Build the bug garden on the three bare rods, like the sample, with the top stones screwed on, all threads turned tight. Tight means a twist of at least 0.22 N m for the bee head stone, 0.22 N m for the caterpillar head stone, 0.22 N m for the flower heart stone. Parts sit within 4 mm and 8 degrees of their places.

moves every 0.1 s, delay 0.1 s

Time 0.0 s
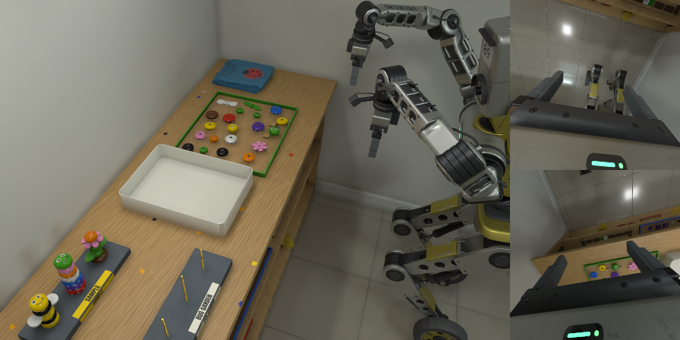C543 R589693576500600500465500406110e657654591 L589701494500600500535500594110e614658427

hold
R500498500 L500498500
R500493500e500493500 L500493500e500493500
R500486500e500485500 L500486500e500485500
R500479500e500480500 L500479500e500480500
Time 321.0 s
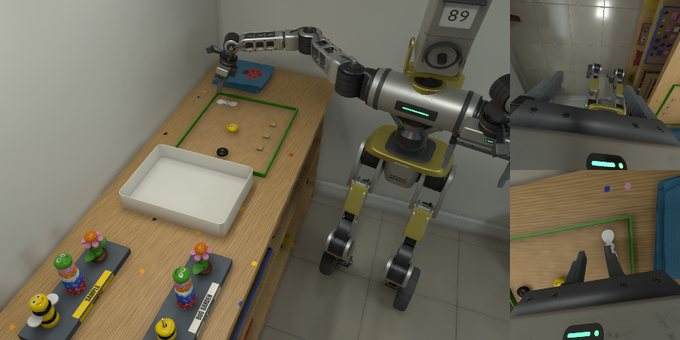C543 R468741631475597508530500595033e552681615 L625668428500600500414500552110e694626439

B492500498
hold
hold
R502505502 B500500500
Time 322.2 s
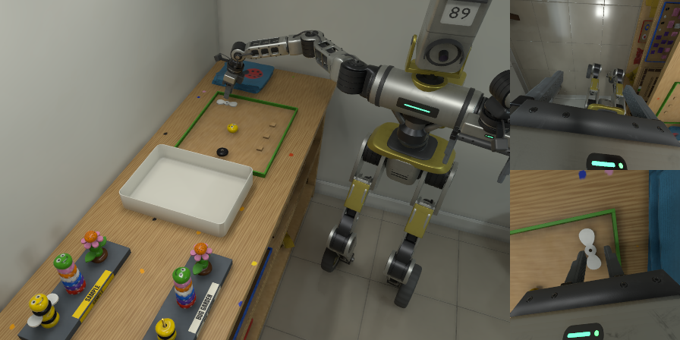C543 R473755639476597508531500595033e556686620 L626668431500600500415500552110e696626443

R500501500
hold
hold
hold
R497495497500499500500
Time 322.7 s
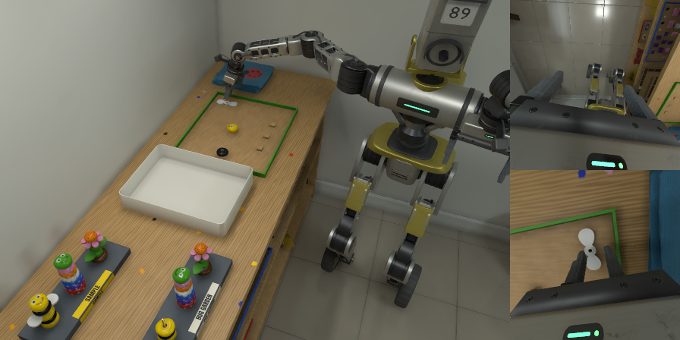C543 R473756639476597508531500595033e556687620 L626668431500600500415500552110e696626443

R495491495500497500500
R494495494500496500500
R494503494500496500500e495504498
R496506496e497507498
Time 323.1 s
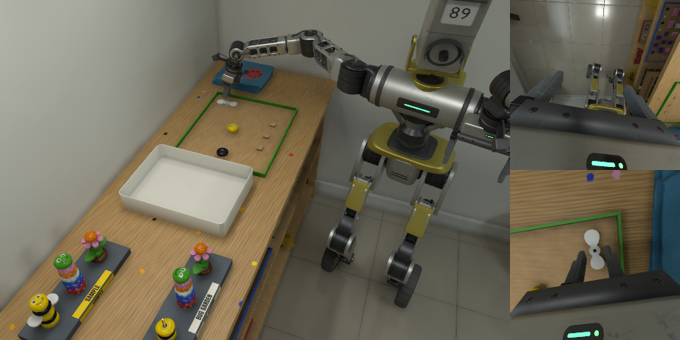C543 R471754637475597507527500596033e554686620 L626668431500600500415500552110e696626443

R499505499
R500503501
hold
hold
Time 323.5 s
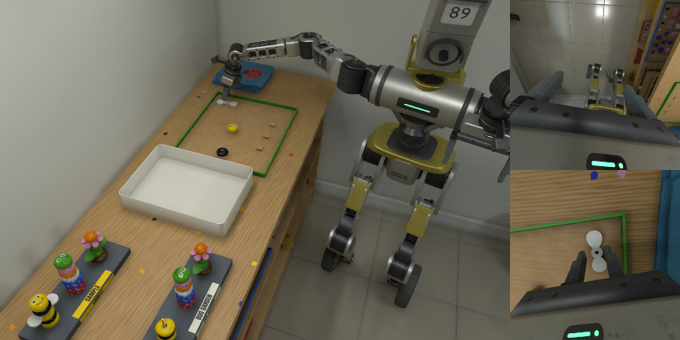C543 R470755637475597507526500597033e553688619 L626668431500600500415500552110e696626443

hold
R500505501500501500500
R500510502500502500500
R500514501500502500500
R501515501
